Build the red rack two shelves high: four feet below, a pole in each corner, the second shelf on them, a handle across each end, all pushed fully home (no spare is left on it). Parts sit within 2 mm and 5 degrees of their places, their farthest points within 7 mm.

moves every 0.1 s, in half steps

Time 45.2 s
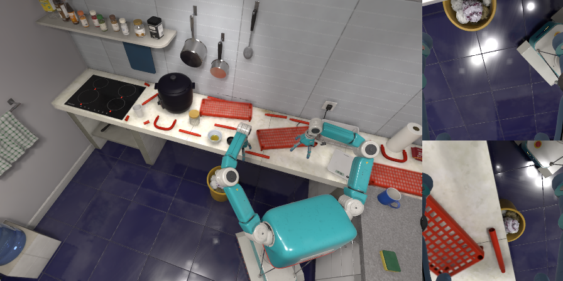C555 R644782439500600500403500474126t500427623i572500623m500572623r428500623e709743412 L548790440500600501597500526126t500573623i573500623m500427623r427500623e521751373

R501498498 L501496498
R501492498e501508509 L501492498
R501478496e501518522 L501478496e495498502
R501462496502500501500e499514527 L501462496e494492506
R501450498e493504525 L501450498e498480506
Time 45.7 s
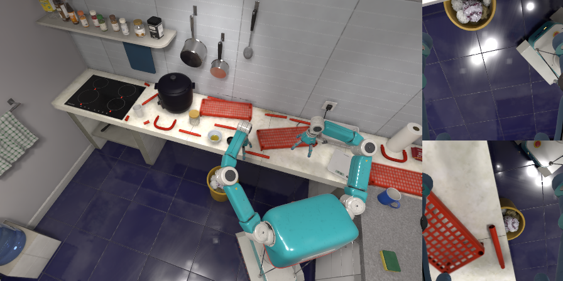C555 R644776439500600501403500474126t500427623i572500623m500572623r428500623e709745415 L548784439500600501597500526126t500573623i573500623m500427623r427500623e521749373

R501442498e488496521 L501442498502500501500e504470506
R501448498e488492515 L501448498e505470504
R501460498e492486510 L501460498e503472503
R501464498e493486508 L501462498e503472503
R501464498e493486508 L501464498e503474503
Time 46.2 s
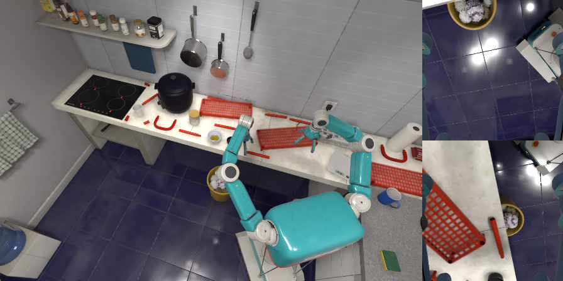C555 R644764439500600501403500474126t500427623i572500623m500572623r428500623e707742419 L548772439500600501597500526126t500573623i573500623m500427623r427500623e522741374

R501464498e490488509 L501464498e503476503
R500466500e494484506 L501466498e502478505
R500474500e499478504 L501474498e501482504
R499486497e503482503 L501486498e496488505
L501496498
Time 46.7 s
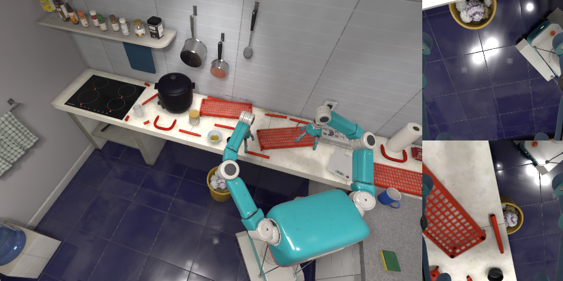C555 R644758439500600501404500474126t500427623i572500623m500572623r428500623e706738420 L548766439500600501597500526126t500573623i573500623m500427623r427500623e522736375

L500498500500500500500
hold
hold
R508512494500504500500e516500497
R517534493500506500500e535496491
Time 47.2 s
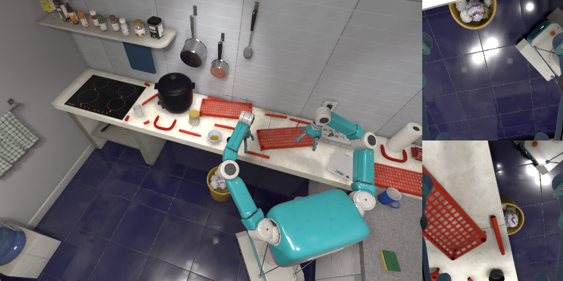C555 R645761439500600501403500476126t500427623i572500623m500572623r428500623e707738420 L547766440500600501597500526126t500573623i573500623m500427623r427500623e522736375

R529556491500508500500e552494484
R538572488500512500500e560496480
R543586487498514499500e563514484 L501496496
R545592486497516501500e559530489
R545594486499516502500
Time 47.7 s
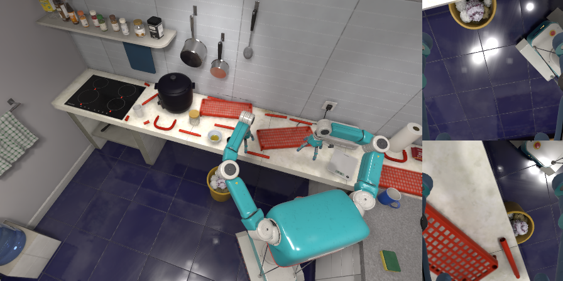C555 R656783436500600500401500488126t500427623i572500623m500572623r428500623e723740416 L548766440500600501597500526126t500573623i573500623m500427623r427500623e522736375

R545592486500514500500
R543588487500514500500
R538580488500514500500
R529562489500510500500
R522542493500506500500
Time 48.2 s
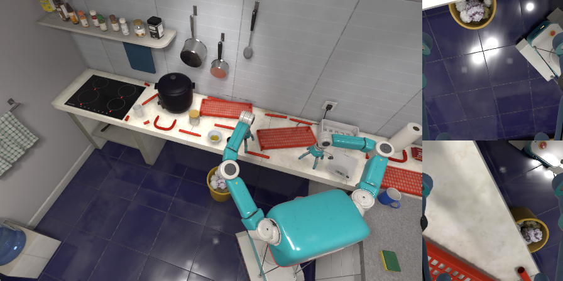C555 R665804434500600500400500499126t500427623i572500623m500572623r428500623e735750413 L548766440500600501597500526126t500573623i573500623m500427623r427500623e522736375

R512520496
R503502499500502500500
hold
R499496497
hold
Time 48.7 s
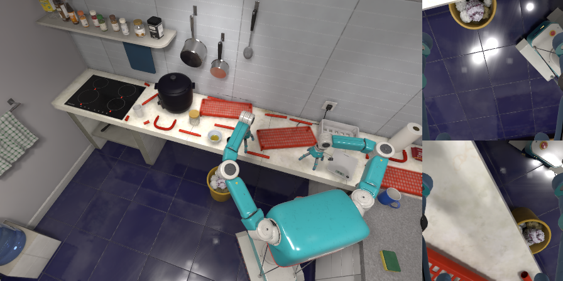C555 R666807434500600500400500501126t500427623i572500623m500572623r428500623e736751412 L548766440500600501597500526126t500573623i573500623m500427623r427500623e522736375

B501500504
B502500511
B503500521
B505501530
L499496496 B507502537
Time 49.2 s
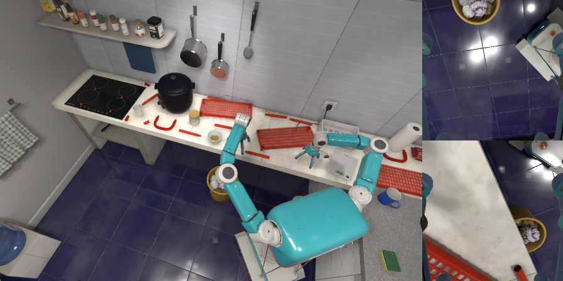C555 R658807438500600500400500494126t500427623i572500623m500572623r428500623e731751420 L540766435500600501595500533126t500573623i573500623m500427623r427500623e519736370

R497498501 B508503543
L497500501 B508505549
B510506552
B511509554
B512511555
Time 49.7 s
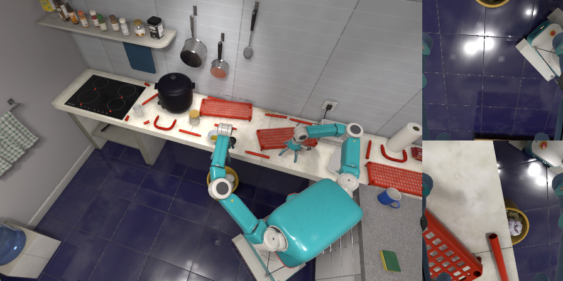C555 R634807447500600500404500474126t500427623i572500623m500572623r428500623e707751446 L518766420500600501586500551126t500573623i573500623m500427623r427500623e511736351

L500498500 B513513558
R498498499 B514516556
L498498499 B514518556
B514521557
B515524558
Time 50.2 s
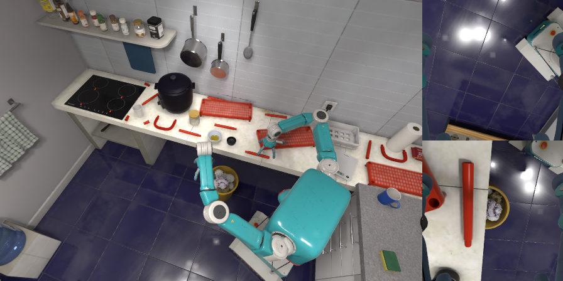C555 R591807452500600500417500444126t500427623i572500623m500572623r428500623e665751472 L491766389499600501565500576126t500573623i573500623m500427623r427500623e506736324

B514526558
B513529558
L501498498 B513532555
B513535552
B512537550
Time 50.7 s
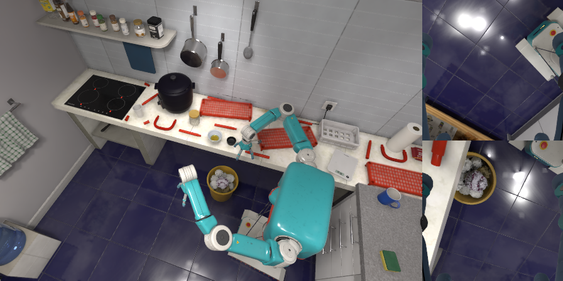C555 R552807446500600500437500422126t500427623i572500623m500572623r428500623e617751487 L474766356499600501540500592126t500573623i573500623m500427623r427500623e508736298

B510540547
B509542541
B508545534
B507547528
B506549522
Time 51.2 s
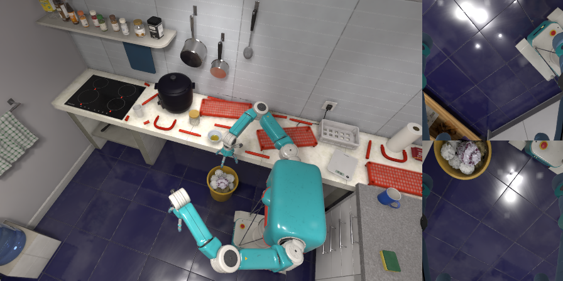C555 R525807434500600500456500410126t500427623i572500623m500572623r428500623e577751488 L468767329499600501519500598126t500573623i573500623m500427623r427500623e515736279

R503496499 B505551515
R504496499 B505553508
B505554503
L506494502 B505554504
B505554505
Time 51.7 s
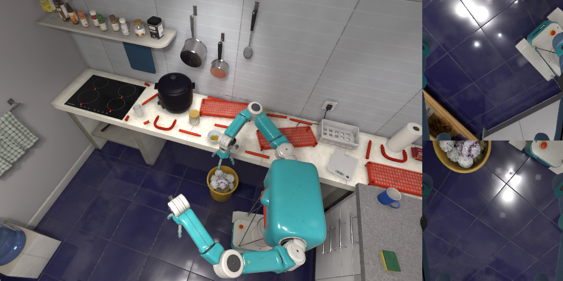C555 R521807431500600500459500409126t500427623i572500623m500572623r428500623e568751487 L468766325499600501515500599126t500573623i573500623m500427623r427500623e517736275

B509554504
L500498500 B517554503
B528554487
B536554481
R501500504 B543553479
